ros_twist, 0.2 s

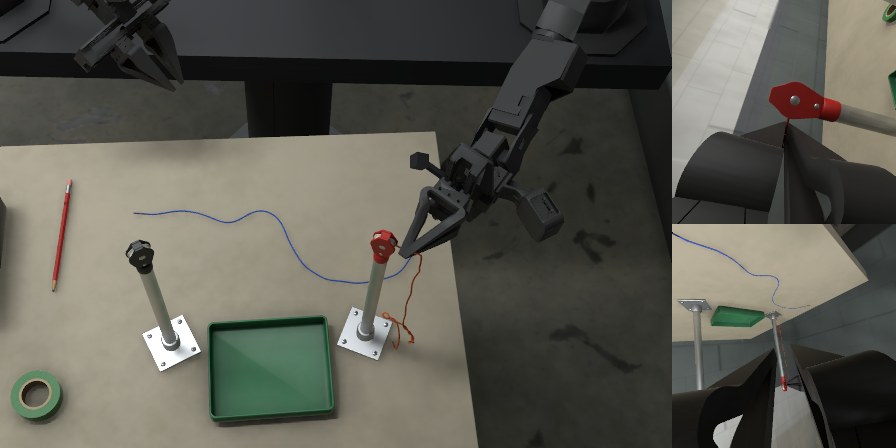R 327 -144 184, 56 68 -48, -79 61 -5, 14. L 617 144 290, 79 -61 -5, -5 2 -100, 1. Camera 1031 22 1178, -45 4 -89, 1 100 4

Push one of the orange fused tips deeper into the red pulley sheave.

right_twist: {linear: {x: 0.000, y: 0.000, z: 0.000}, angular: {x: 0.00, y: 0.00, z: 0.00}}
right_gripper: {position: 0.014}
left_twist: {linear: {x: 0.002, y: -0.001, z: 0.000}, angular: {x: 0.00, y: 0.00, z: 0.00}}
left_gripper: {position: 0.000}
